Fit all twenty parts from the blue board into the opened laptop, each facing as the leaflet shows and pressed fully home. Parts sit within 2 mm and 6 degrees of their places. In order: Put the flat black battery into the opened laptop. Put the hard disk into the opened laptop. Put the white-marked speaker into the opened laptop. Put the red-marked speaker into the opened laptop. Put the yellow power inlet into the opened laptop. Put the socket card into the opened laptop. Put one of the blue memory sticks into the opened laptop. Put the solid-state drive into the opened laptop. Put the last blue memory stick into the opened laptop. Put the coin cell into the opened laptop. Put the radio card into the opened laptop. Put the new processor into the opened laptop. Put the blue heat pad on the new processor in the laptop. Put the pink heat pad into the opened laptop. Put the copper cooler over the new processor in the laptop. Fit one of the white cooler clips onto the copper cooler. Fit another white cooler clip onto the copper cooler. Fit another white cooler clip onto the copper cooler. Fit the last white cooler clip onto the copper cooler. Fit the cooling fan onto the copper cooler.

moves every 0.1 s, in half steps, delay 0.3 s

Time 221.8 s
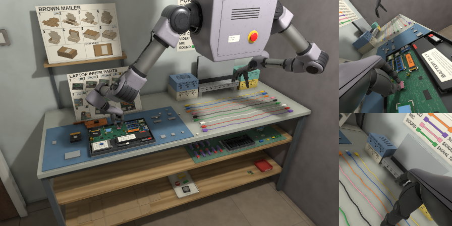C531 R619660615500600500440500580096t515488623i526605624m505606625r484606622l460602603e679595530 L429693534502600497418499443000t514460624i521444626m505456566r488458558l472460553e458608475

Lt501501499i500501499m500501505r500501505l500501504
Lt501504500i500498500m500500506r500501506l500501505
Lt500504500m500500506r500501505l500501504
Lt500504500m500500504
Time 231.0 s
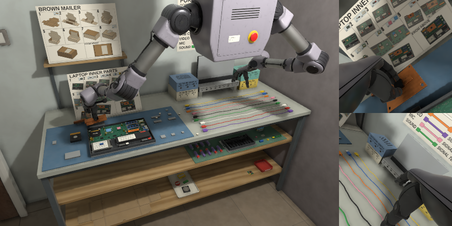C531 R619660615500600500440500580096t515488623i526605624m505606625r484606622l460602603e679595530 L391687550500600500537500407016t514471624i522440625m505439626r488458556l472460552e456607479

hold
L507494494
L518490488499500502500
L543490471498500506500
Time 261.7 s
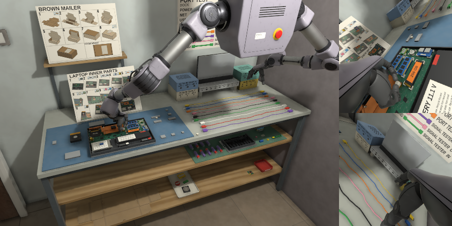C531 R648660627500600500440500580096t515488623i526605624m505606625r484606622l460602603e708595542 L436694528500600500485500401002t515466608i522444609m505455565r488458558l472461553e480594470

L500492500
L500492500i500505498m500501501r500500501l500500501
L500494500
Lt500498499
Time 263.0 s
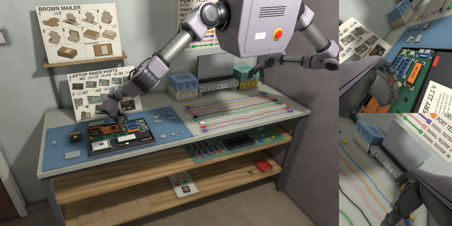C531 R648660627500600500440500580096t515488623i526605624m505606625r484606622l460602603e708595542 L436693528500600500485500401000t516462608i522445609m505456575r489460566l473462559e480592468

L541490500500508500500
L568490503500514500500
L588496503500520500500
L601500502500522500500
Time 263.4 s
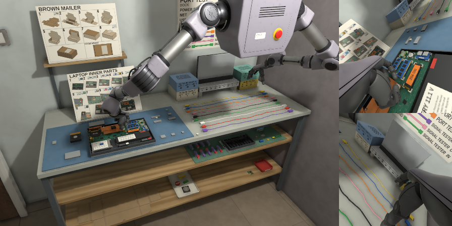C531 R648660627500600500440500580096t515488623i526605624m505606625r484606622l460602603e708595542 L441691528500600500482500402008t516469608i522437609m505457575r489460566l473462559e480590465

L606500502501522498500
L603500503501522498500
L602500505500522500500
L605500504500522500500
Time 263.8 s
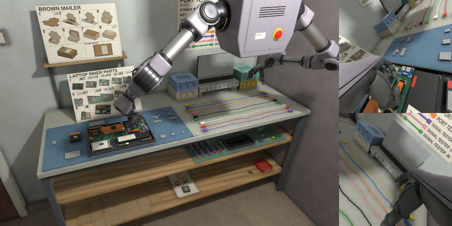C531 R648660627500600500440500580096t515488623i526605624m505606625r484606622l460602603e708595542 L462691529500600499467499406010t516471608i522436609m505457575r489460566l473462559e484588457

L606500502501522498500
L603500503501522498500
L603500503500524500500
L605500504500524500500
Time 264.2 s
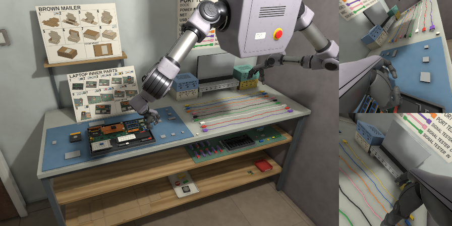C531 R648660627500600500440500580096t515488623i526605624m505606625r484606622l460602603e708595542 L484691529500600500452500412010t516471608i522436609m505457575r489460566l473462559e495592451

L605500504498522499500
L605500504499522497500
L605500504501522498500
L603500503500522500500
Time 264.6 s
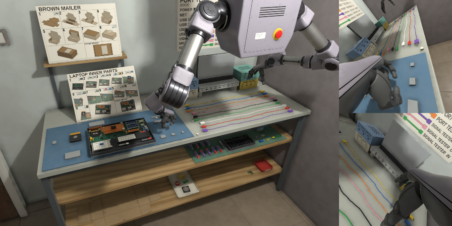C531 R648660627500600500440500580096t515488623i526605624m505606625r484606622l460602603e708595542 L506691530499600499438499422010t516471608i522436609m505457575r489460566l473462560e514601448

L602502505500522500500
L596504504500522500500
L576510504498516499500
L554518501498512499500
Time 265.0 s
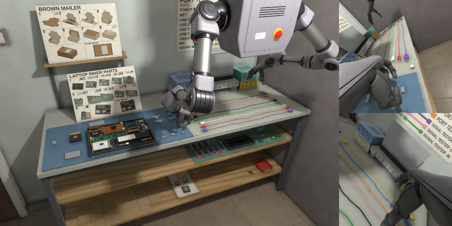C531 R648660627500600500440500580096t515488623i526605624m505606625r484606622l460602603e708595542 L529691530499600500426499433010t516471608i522436609m505457575r489460566l473462560e540608451

L526520500
L506516501
hold
hold
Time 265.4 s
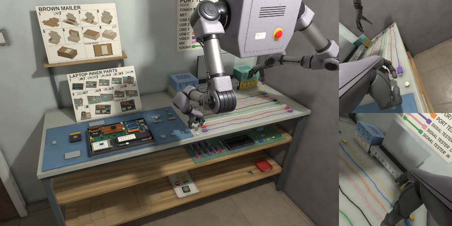C531 R648660627500600500440500580096t515488623i526605624m505606625r484606622l460602603e708595542 L541694531499600500420499440010t516471608i522436609m505457575r489460566l473462560e556610457

hold
hold
hold
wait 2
L504508495500502500500
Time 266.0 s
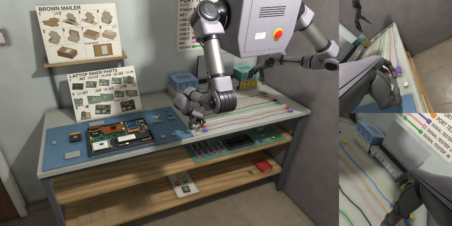C531 R648660627500600500440500580096t515488623i526605624m505606625r484606622l460602603e708595542 L541695531499600500420499440010t516471608i522436609m505457575r489460566l473462560e556611458

L507516490500506500500
L509522489500508500500
L509526489500508500500
L505524493
L502518496
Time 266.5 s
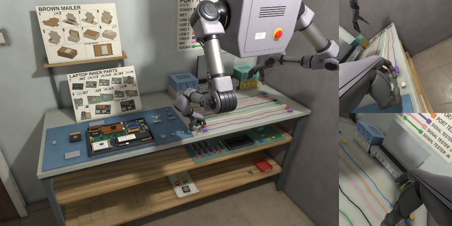C531 R648660627500600500440500580096t515488623i526605624m505606625r484606622l460602603e708595542 L542698529499600500418499443010t516471608i522436609m505457575r489460566l473462560e556611458

L500512500
L500508500
hold
hold
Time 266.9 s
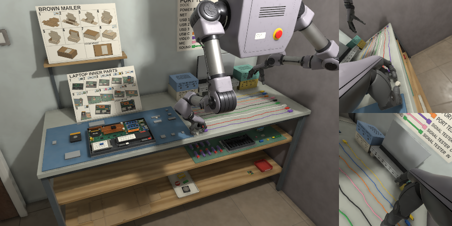C531 R648660627500600500440500580096t515488623i526605624m505606625r484606622l460602603e708595542 L543702528499600499417499445010t516471608i522436609m505457575r489460566l473462560e556612460

Lt500497500i500501500
Lt500494500i500505500
hold
Li500505500
Li500505500
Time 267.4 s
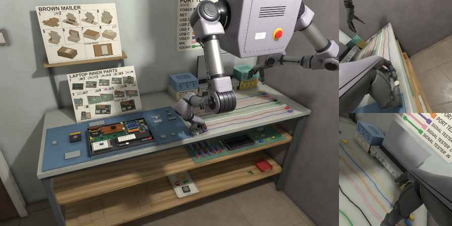C531 R648660627500600500440500580096t515488623i526605624m505606625r484606622l460602603e708595542 L543703528499600500417499445009t516470608i522437609m505457575r489460566l473462560e556612460

Lt500499500i500505500
Lt500503500i500501500
Lt500499499i500501499m500500499r500500499l500500499
Lt501497498i500502498m500500497r500500497l500500497
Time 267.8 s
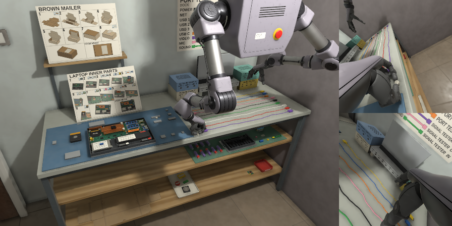C531 R648660627500600500440500580096t515488623i526605624m505606625r484606622l460602603e708595542 L543703528499600500417499445001t516466608i522443610m505457575r489460566l473462560e556612460

Lt501495498i500504498
Lm500500497r500500497
Lt500496499m500500497r500500497l500500498
Lm500500497l500500498
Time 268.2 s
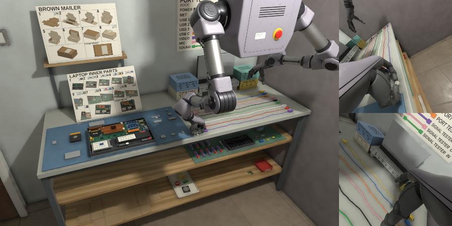C531 R648660627500600500440500580096t515488623i526605624m505606625r484606622l460602603e708595542 L543703528499600500417499445001t516466608i522444609m505457573r489460564l473462558e556612460

Lm500500497r500500497l500500498
Lm500500497r500499497l500499498
hold
Lm500500497l500499498
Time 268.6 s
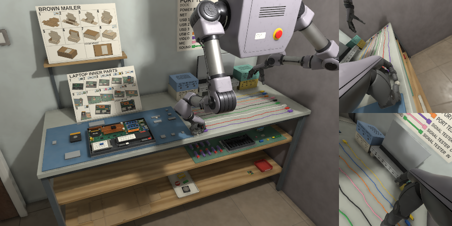C531 R648660627500600500440500580096t515488623i526605624m505606625r484606622l460602603e708595542 L543703528499600500417499445001t515466608i522444609m505457569r489460561l473462555e556612460

Lm500499498r500499499
L500496500
L500490500
L500474500
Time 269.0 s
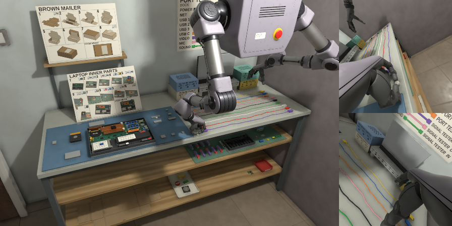C531 R648660627500600500440500580096t515488623i526605624m505606625r484606622l460602603e708595542 L543703528499600500417499445001t515466608i522444609m505456565r488459558l473461553e556612460

L500460500
L500458500
L500468500
L500480500
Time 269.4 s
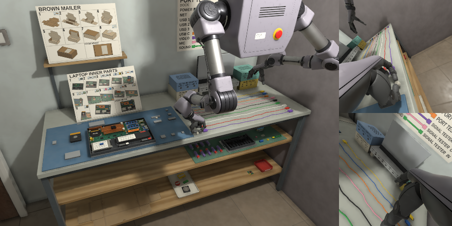C531 R648660627500600500440500580096t515488623i526605624m505606625r484606622l460602603e708595542 L543697528499600500417499445001t515466608i522444609m505456565r488458557l473461552e557610458

L500494500
hold
hold
B500502500
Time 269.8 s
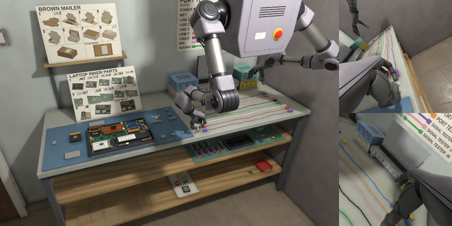C531 R648660627500600500440500580096t515488623i526605624m505606625r484606622l460602603e708595542 L543693528499600500417499445001t515466608i522444609m505456565r488458557l473461552e558609456

B500510500
B500524499
B500539499
B500549499
B500553499
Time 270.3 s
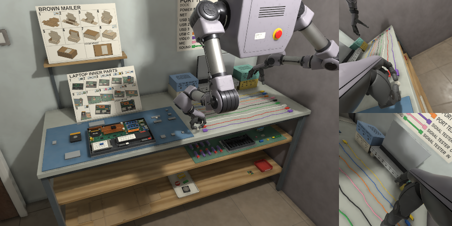C531 R646660627500600500440500580096t515488623i526605624m505606625r484606622l460602603e704595540 L541693528500600500417500445001t515466608i522444609m505456565r488458557l473461552e553609455

B500549499
B500538499
B500522500
hold
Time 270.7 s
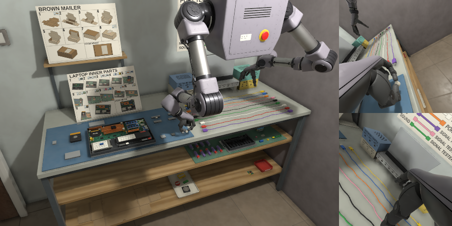C531 R627660618500600500440500580096t515488623i526605624m505606625r484606622l460602603e684595532 L521693519499600500416499445001t515466608i522444609m505456565r488458557l473461552e534609447

hold
hold
hold
hold
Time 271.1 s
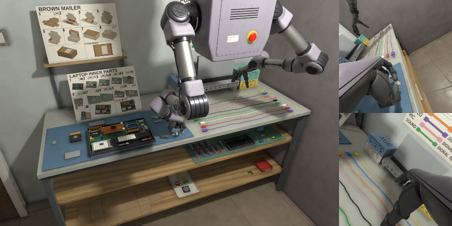C531 R619660615500600500440500580096t515488623i526605624m505606625r484606622l460602603e679595530 L513693516500600500416499445001t515466608i522444609m505456565r488458557l473461552e528609444

hold
L500492500
L493484501500498500500
L475480502500494500500
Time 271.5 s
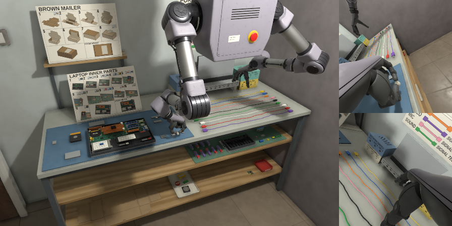C531 R620660615500600500440500580096t515488623i526605624m505606625r484606622l460602603e679595530 L514693517499600500416499445001t515466608i522444609m505456565r488458557l473461552e529609444

L454480506500490500500
L425486512500484500500
L407494515500478500500
L398498515500476500500
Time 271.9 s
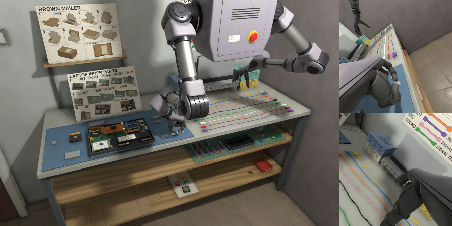C531 R620660615500600500440500580096t515488623i526605624m505606625r484606622l460602603e679595530 L511689517499600500418499443001t515466608i522444609m505456565r488458557l473461552e522608441

L393500515502476501500
L395500516502476501500
L396500514500476500500
L393500515500476500500
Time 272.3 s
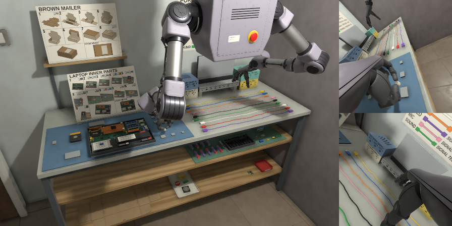C531 R620660615500600500440500580096t515488623i526605624m505606625r484606622l460602603e679595530 L490688520500600499428499430001t515466608i522444609m505456565r488458557l473461552e495605438

L395500516502476501500
L396500514502476501500
L394500513501476503500
L393500515499476502500
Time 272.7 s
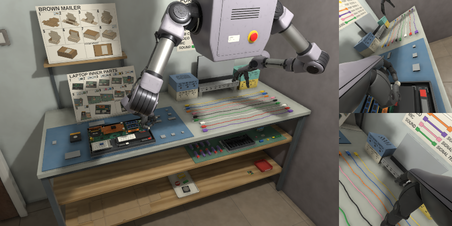C531 R620660615500600500440500580096t515488623i526605624m505606625r484606622l460602603e679595530 L468688523500600499442499419001t515466608i522444609m505456565r488458557l473461552e474599441

L397500517500476500500
L397500517502476501500
L396500514501476503500
L393500515499476502500
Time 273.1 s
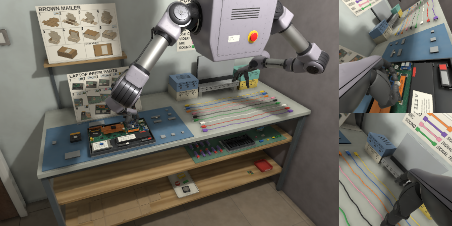C531 R620660615500600500440500580096t515488623i526605624m505606625r484606622l460602603e679595530 L445688527500600499457499410001t515466608i522444609m505456565r488458557l473461552e461594447

L398502515500476500500
L405504514500478500500
L419506511499482502500
L444508509499488502500
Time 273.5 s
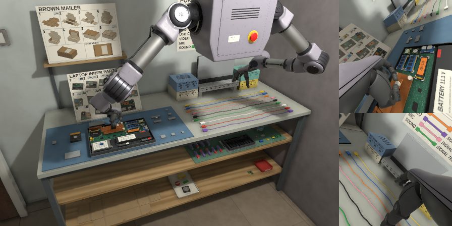C531 R620660615500600500440500580096t515488623i526605624m505606625r484606622l460602603e679595530 L422688530500600500474500403001t515466608i522444609m505456565r488458557l473461552e454595456

L472508503499494502500
L491506501
hold
hold
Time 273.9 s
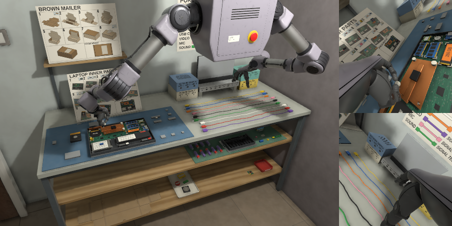C531 R620660615500600500440500580096t515488623i526605624m505606625r484606622l460602603e679595530 L407689532500600500486500401001t515466608i522444609m505456565r488458557l473461552e452598464

hold
hold
hold
hold
L500504500501502503500
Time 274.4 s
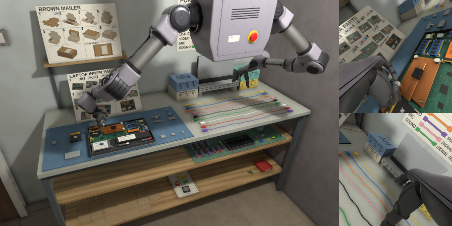C531 R620660615500600500440500580096t515488623i526605624m505606625r484606622l460602603e679595530 L407690532500600499486499401001t515466608i522444609m505456565r488458557l473461552e452598464

L500508500503504503500
L500512500503504503500t502496499i500504498l500499500
L499514502503504503500
L499512502r500500501
L500510500m500500501
L500510500
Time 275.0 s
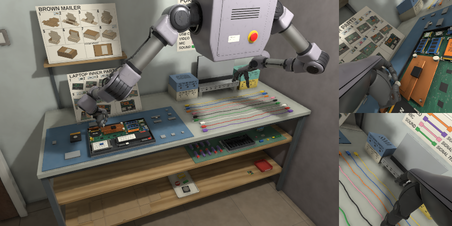C531 R620660615500600500440500580096t515488623i526605624m505606625r484606622l460602603e679595530 L407692532497600501484501401001t516466608i522444609m505456565r488458557l472461552e453600465

L500510500
L500506500
L500506500
hold
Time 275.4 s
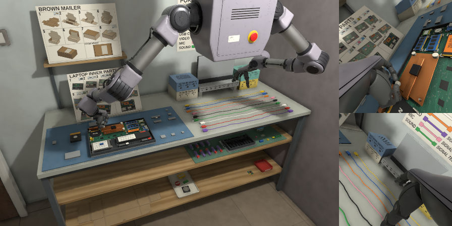C531 R620660615500600500440500580096t515488623i526605624m505606625r484606622l460602603e679595530 L407694533497600502483501401001t516466609i522444609m505456566r488458558l472460552e454601467

hold
L501502498
L501498498
L500496500
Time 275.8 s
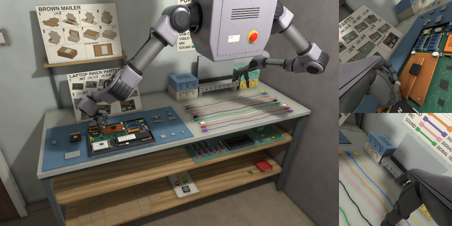C531 R620660615500600500440500580096t515488623i526605624m505606625r484606622l460602603e679595530 L407694533497600502483501401001t516466608i522444609m505456566r488458558l472460552e454601467

L500494500
L500492500
L500492500
Lt500497499l500500501
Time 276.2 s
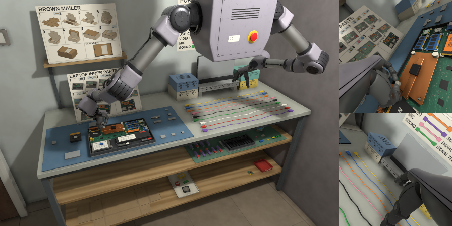C531 R620660615500600500440500580096t515488623i526605624m505606625r484606622l460602603e679595530 L407694533497600501483501401001t516465609i522444610m505456566r488458558l472460552e454601466

Li500501500
Lt498501501i500497502m500501508r500502508l501502507
L500500500t499500501r500502507
Lr500501506
